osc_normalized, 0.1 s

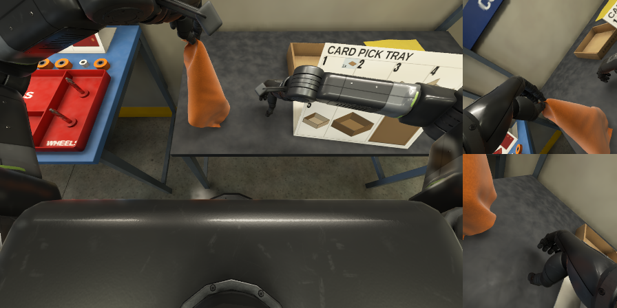R 467 -126 72, -2 10 -99, 98 17 0, 60, tips 15 9 124, 21 84 126, 4 84 125, -13 84 122, -27 87 109. L 440 88 331, 31 8 -95, -90 35 -27, 0, tips 17 -47 122, 22 -59 127, 4 -51 124, -13 -49 121, -27 -51 110. Base. Head 0 66. Camera 61 0 572, 39 0 -92, 0 -100 0

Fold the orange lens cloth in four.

[0.000, 0.000, 0.000, 0.000, 0.000, 0.000, -0.25, 0.000, 0.000, 0.000, 0.000, 0.000, 0.000, 0.000, 0.000, 0.000, 0.000, 0.000, 0.000, 0.000, 0.000, 0.000, -0.002, -0.005, 0.077, 0.053, -0.016, -0.053, 1.00, 0.000, 0.000, 0.000, 0.000, 0.000, 0.000, 0.000, 0.000, 0.000, 0.000, 0.000, 0.000, 0.000, 0.000, 0.000, 0.000, 0.000, 0.000, 0.000, 0.000]
